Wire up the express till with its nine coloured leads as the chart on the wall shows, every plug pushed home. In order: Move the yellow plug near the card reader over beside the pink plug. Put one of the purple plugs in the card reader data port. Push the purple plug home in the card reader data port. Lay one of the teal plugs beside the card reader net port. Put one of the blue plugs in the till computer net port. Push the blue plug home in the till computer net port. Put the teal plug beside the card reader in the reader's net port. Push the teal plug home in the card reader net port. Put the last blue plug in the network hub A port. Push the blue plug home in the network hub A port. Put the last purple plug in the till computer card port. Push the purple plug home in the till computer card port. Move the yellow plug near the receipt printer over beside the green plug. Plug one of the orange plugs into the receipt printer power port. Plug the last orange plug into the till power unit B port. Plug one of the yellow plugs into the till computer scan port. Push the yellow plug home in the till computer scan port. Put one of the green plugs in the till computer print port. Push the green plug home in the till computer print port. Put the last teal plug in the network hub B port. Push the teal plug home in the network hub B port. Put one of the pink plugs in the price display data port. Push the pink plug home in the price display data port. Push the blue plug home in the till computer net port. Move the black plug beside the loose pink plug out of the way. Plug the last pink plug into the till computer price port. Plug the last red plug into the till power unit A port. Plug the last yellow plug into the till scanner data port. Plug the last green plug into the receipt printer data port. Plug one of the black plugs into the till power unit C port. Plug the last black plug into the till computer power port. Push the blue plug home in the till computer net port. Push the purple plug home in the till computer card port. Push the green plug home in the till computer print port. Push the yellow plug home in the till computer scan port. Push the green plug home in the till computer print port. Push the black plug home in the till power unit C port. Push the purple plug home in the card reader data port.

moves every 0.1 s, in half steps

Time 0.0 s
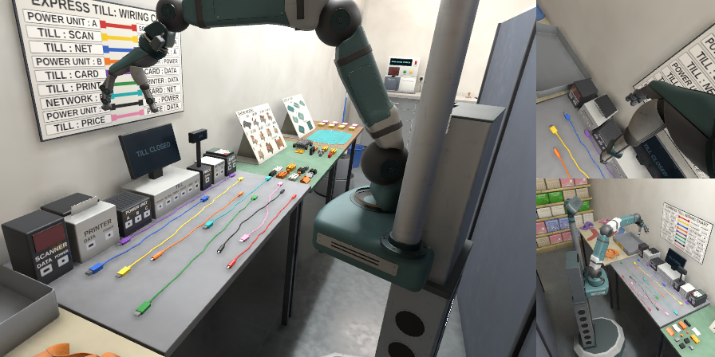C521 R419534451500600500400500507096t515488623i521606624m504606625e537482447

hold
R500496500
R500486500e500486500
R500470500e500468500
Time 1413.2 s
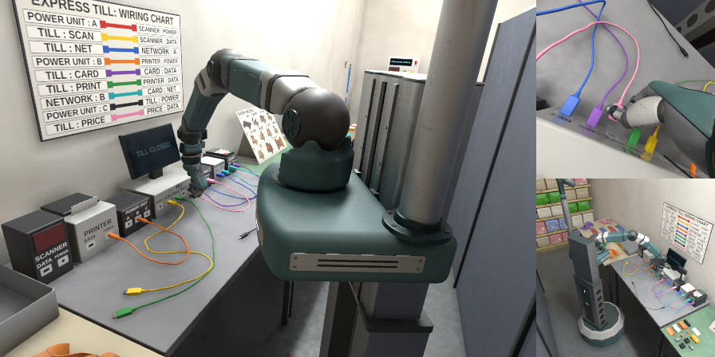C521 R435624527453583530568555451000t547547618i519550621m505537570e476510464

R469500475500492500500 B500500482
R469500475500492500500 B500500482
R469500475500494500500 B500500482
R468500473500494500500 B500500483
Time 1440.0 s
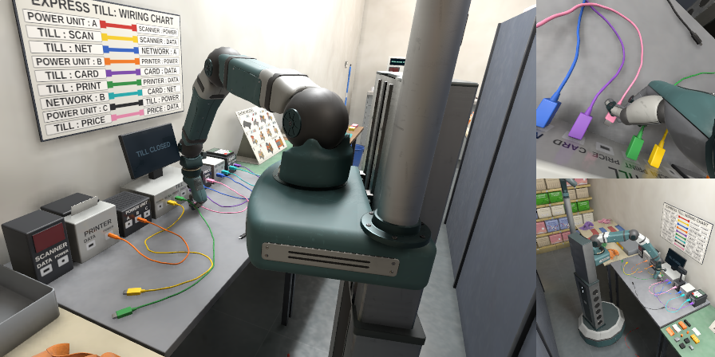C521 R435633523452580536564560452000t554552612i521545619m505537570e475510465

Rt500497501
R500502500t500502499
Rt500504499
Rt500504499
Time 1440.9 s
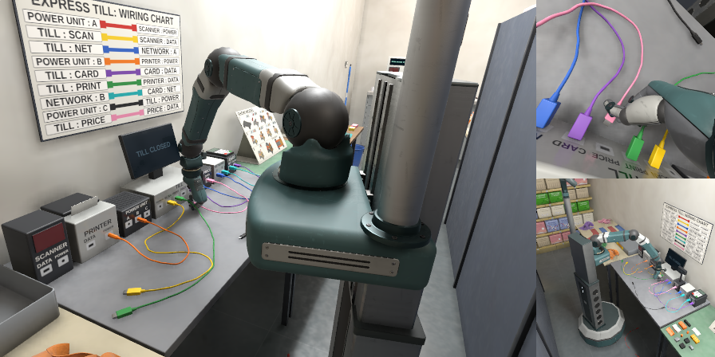C521 R435633523452580536564560452000t555549614i520545619m505537570e475510465

R498502500
Rt500502500i500502501
Rt500504499
Ri500503501
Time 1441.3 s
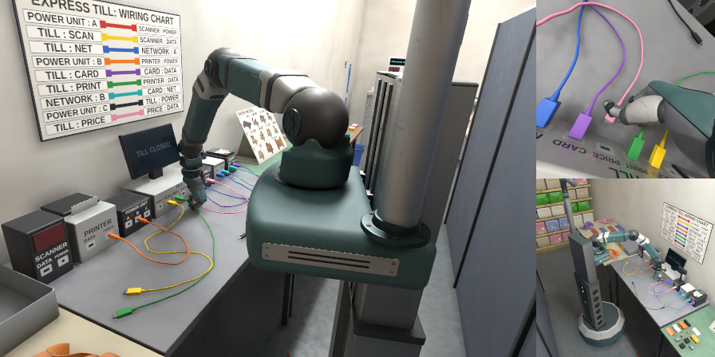C521 R435633523452580536564560452000t556550614i520544619m505537570e475510465

Rt492502502i500504501
Rt492499503i500504502
Rt492497503i500504502
Rt495496503
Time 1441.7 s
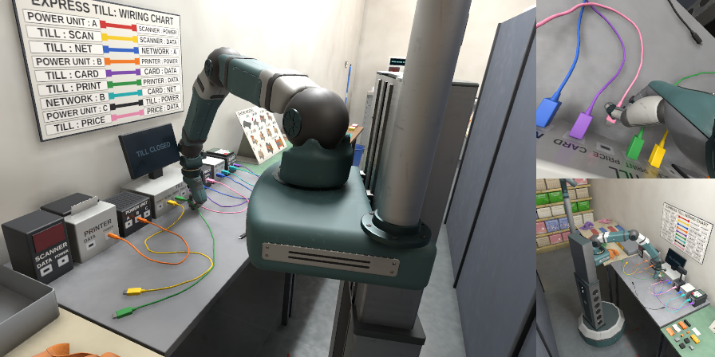C521 R435633523452580536564560452000t550548616i520546620m505537570e475510465

Rt498496502i501502502
hold
Ri501502501
R500502500
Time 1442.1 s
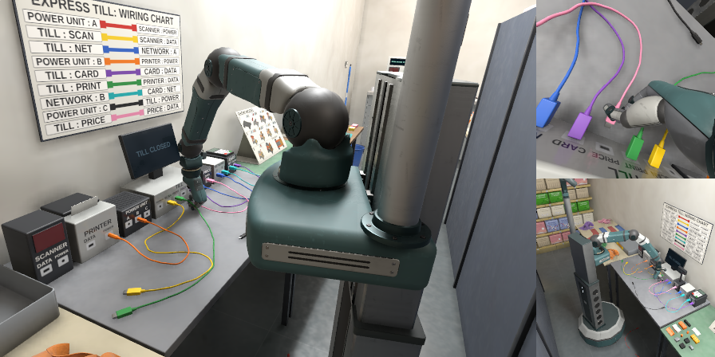C521 R435633523452580536564560452000t551545617i521545620m505537570e475510465

hold
hold
R500488500500504502500
R500474500502508501500
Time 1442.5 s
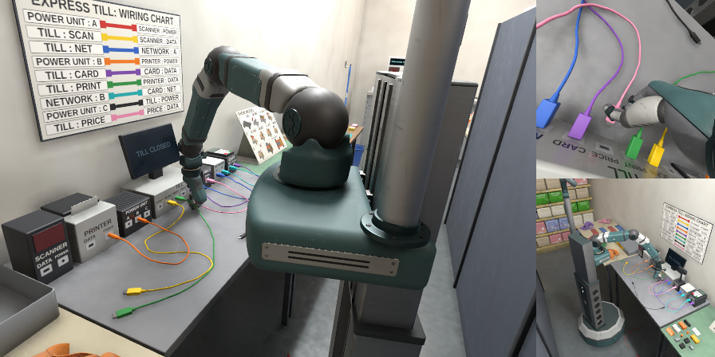C521 R435632523452580537563560451000t551545617i521547620m505537570e475509465

R499462502505506503500t494506500i500499500
R500460502508500506500t494509499i499497499
R501458504510498508500t494511498i499495497
R502460510513496509500
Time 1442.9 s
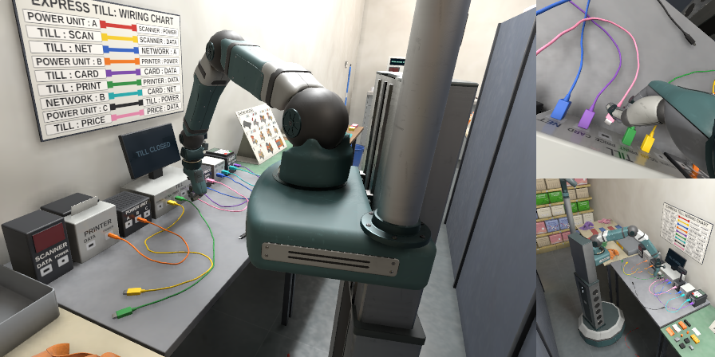C521 R435623524449575543560566455000t546553616i520543619m505537570e476500463

R505472521515496509500t496505499
R510484531515498509500t497499501i500501501
R513496534512500507500t498497502i500503502
R512502532510502506500t499496501
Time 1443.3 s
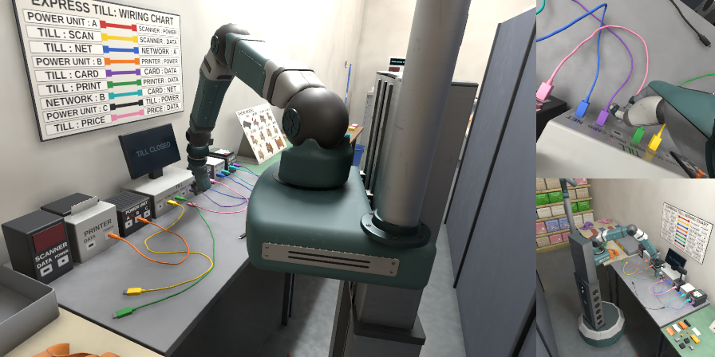C521 R437620530444567549556574462000t543553617i520544619m505537570e479497464

R508510523507502504500t501497501
R503516514t502497500
R501512506t502499500
hold
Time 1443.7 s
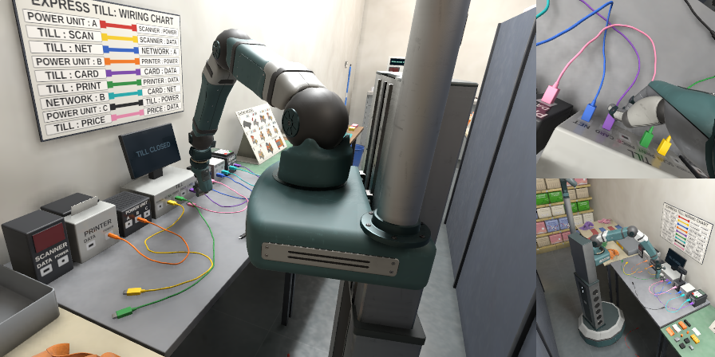C521 R438622533444565551555575464000t545551617i520545620m505537570e480499465

Rt499501500
Rt498501500
R502498500t494501501
R507490496
R513482493500498500500
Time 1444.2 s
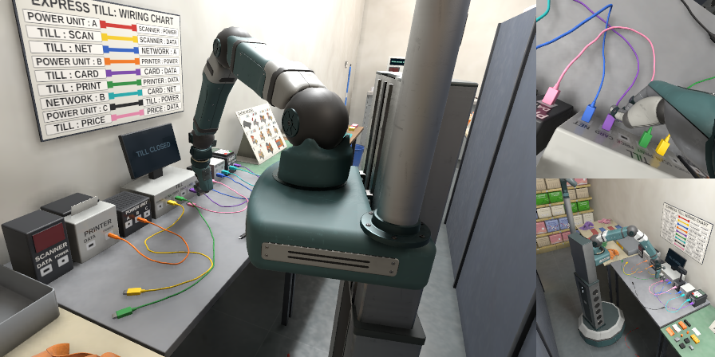C521 R439621532444565551555575464000t539552618i520545620m505537570e480498465

R513484484497496497500t499501500
R508492475492492494500
R506496468490488492500
R509496461487486491500
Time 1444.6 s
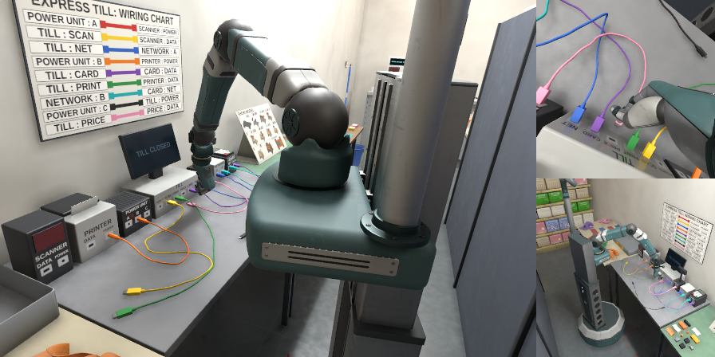C521 R441619526444571543561571464000t539553618i520545620m505537570e481494464

R510498456485486489500
R508498457485486489500
R506498459487486491500
R506498466488488493500
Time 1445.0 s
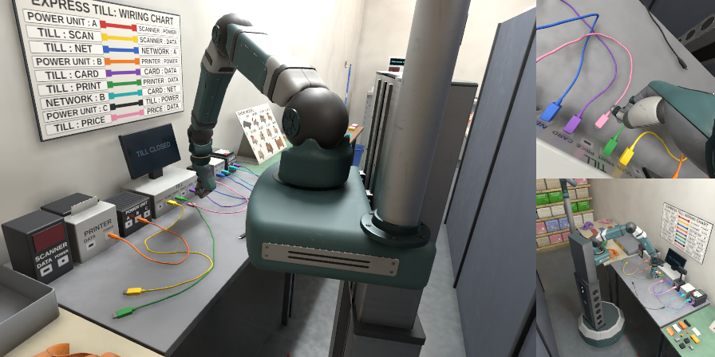C521 R443619517446578530569562464000t539553617i520545620m505537570e480491462

R503498481493494496500
hold
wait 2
Rt504500499i500495494
Rt510500497
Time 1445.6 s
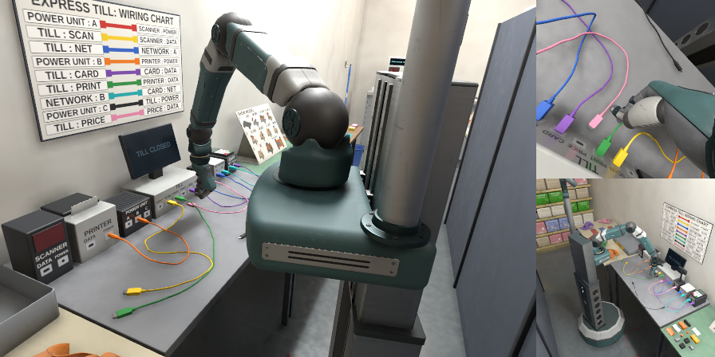C521 R443619515446580528571561464000t540553617i520544618m505537570e480491461

Rt510500497
Rt509500497i500499499
Rt507500498
hold
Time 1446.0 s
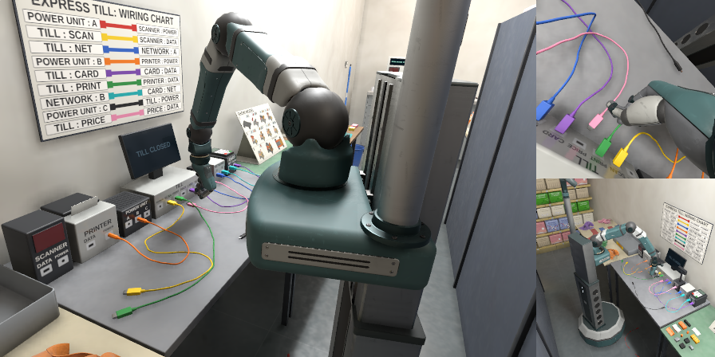C521 R443619515446580528571561464000t551553614i520540614m505537570e480491461

hold
hold
hold
Ri500505506
hold
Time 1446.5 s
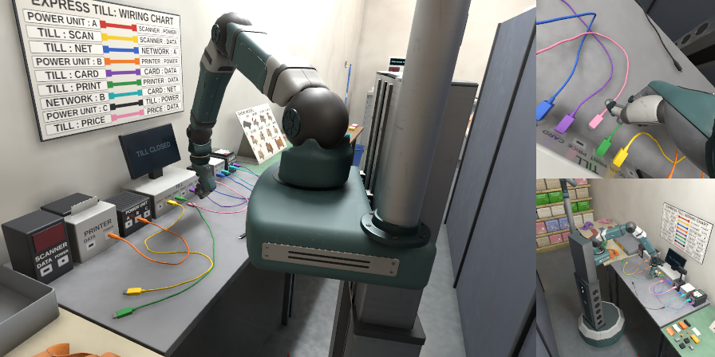C521 R443619515446580528571561464000t554553613i520542617m505537570e480491461

hold
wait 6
Ri500495494
hold
Ri500496495
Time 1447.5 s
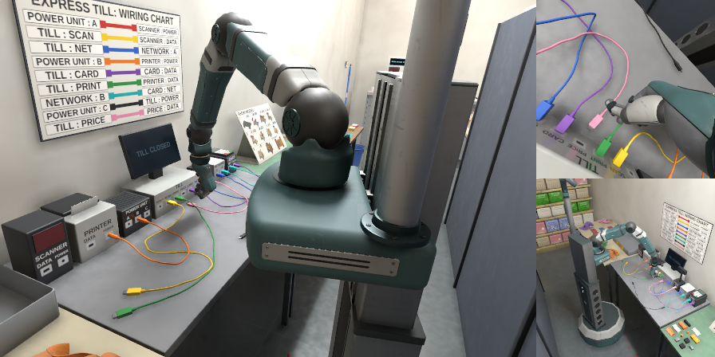C521 R443619515446580528571561464000t554553613i520542617m505537570e480491461

hold
hold
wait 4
Ri500503504
hold
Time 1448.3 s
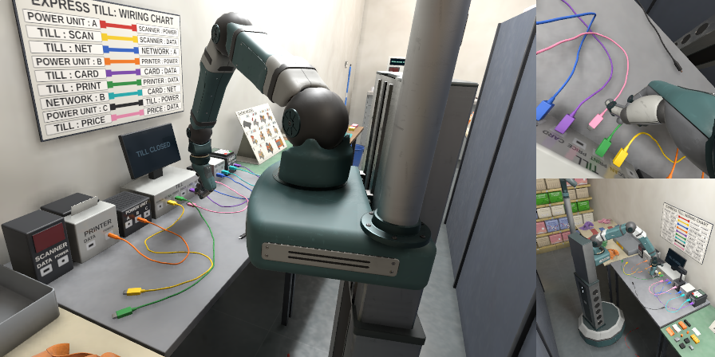C521 R443619515446580528571561464000t554553613i520540615m505537570e480491461

Ri500503503
hold
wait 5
R489512507498504499500
R477526516497508497500
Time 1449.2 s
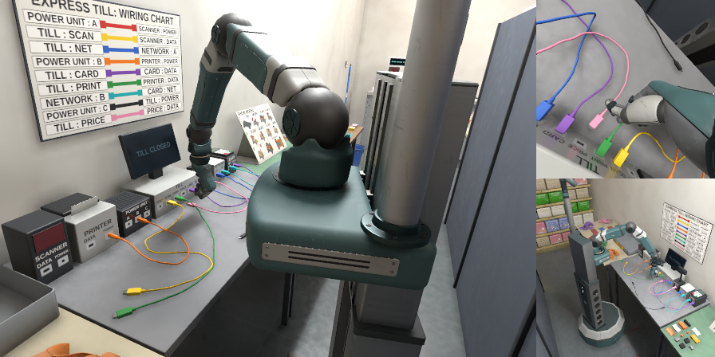C521 R442620516447580528571560462000t554553613i520543618m505537570e479492462

R468532520497510497500
R466532521498510499500
R469532518498510499500
R475532516498510499500
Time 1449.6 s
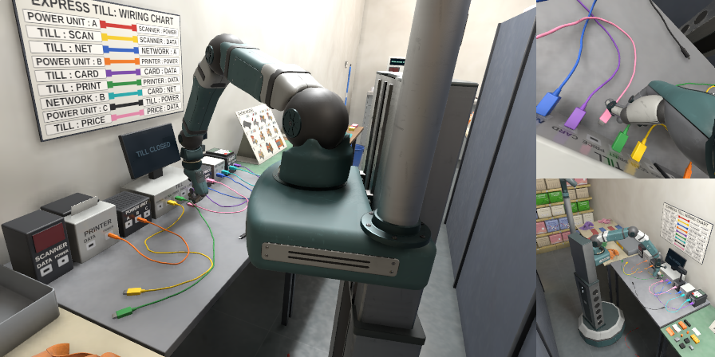C521 R436626520450582529569558457000t554553613i520543618m505537570e475504464

R484528512
R493526506500502500500
R499520502
R501516504
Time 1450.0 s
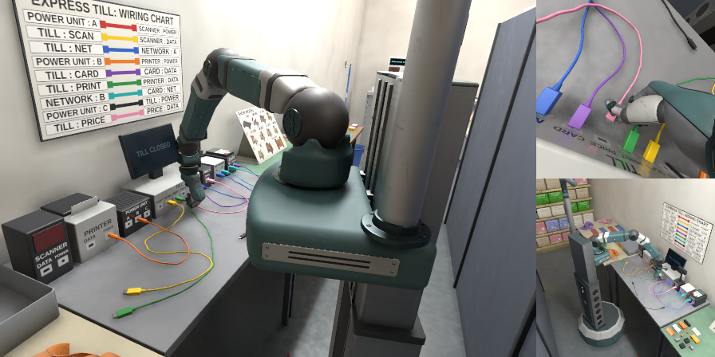C521 R434632522452582531568557454000t554553613i520543618m505537569e474510465

Rm500500501
R500506502
Rt499500499
Rt500498499
Rt500496501
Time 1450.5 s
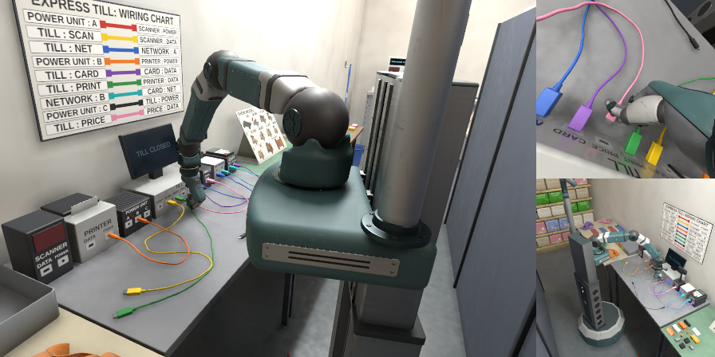C521 R434633522452582531568557454000t554553613i520543618m505536569e474511465

R500504500t501495502i500500501
R498504500t500499500
R498504500
Rt500502499i500500499
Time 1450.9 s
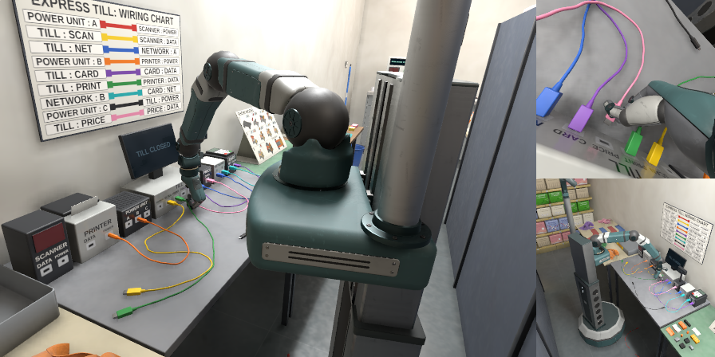C521 R434633522452582531568557454000t554549613i520543619m505536569e474512465

Rt500504499
Rt499505498
Rt491505501
Rt491504501
Rt492504501
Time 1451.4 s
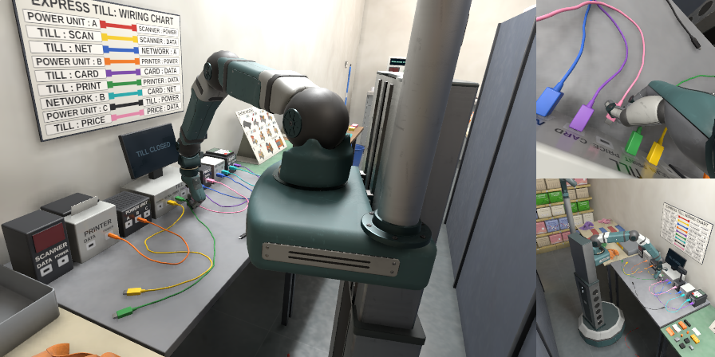C521 R434633523452582531568557454000t553551614i520543618m505537569e474512465

Rt495503501
Rt496502501i500499501
Rt497500501i500499500
Rt497497502i500498500
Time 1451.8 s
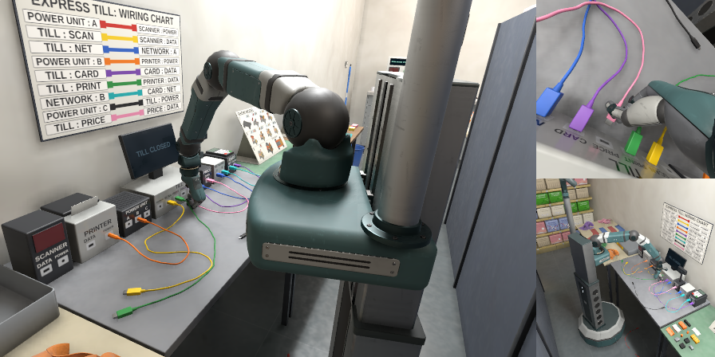C521 R434633522452582531568557454000t551550614i520543618m505537570e474512465

Rt497495502
Ri500499499
Rt497497502i500502500
Rt497500501i500503501
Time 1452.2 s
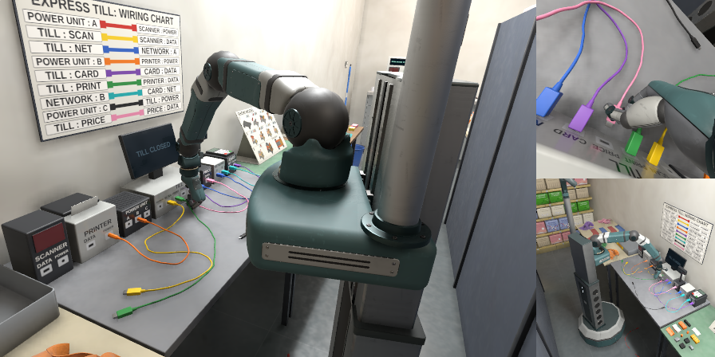C521 R434633522452582531568557454000t551546615i520541617m505536569e474512465

Rt497504500i500504501
Rt496507499i500504501
Rt496510498
R501502498t496510498i500503502
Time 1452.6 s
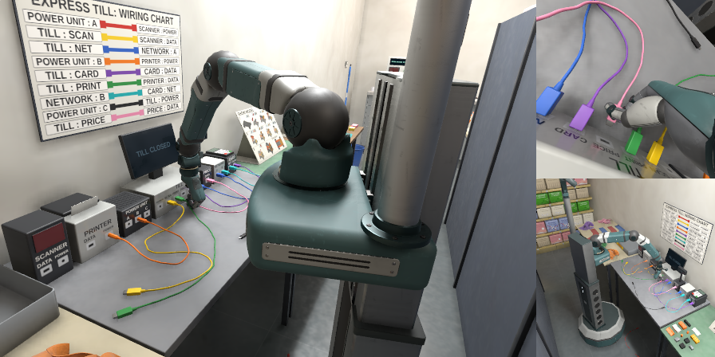C521 R434633523452582531568557454000t550549615i520545618m505537570e474512465

R501494498i500500501
R501490498t497506499i500497500
R500492500t497500501
Rt498495503i500496499
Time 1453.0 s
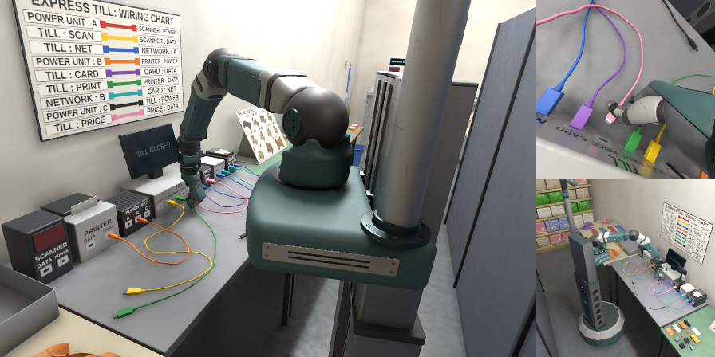C521 R434632522452582531568557454000t549553615i520543618m505537570e474510465

R500498500t497495503i500497499
Rt496495503i500498499
Rt494495503i500501500
R500498500t494495503i500503501
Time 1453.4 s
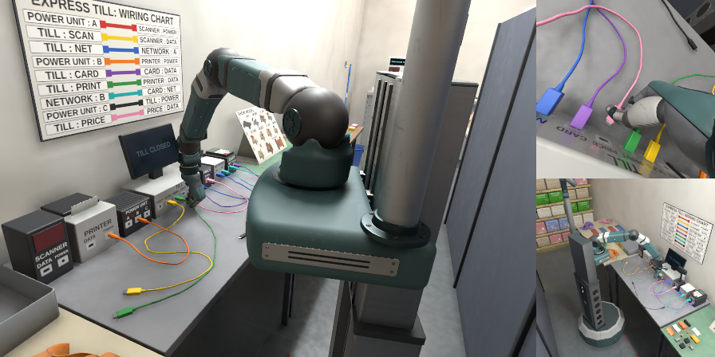C521 R434631522452582531568557454000t546548618i520540617m505537570e474510465

R500482500505500505500t494495503i500503501
R500464500512502507500t495496502i500503500
R500454502515502511500t496500501i500502500
R504456507515502511500t497504499i500501500
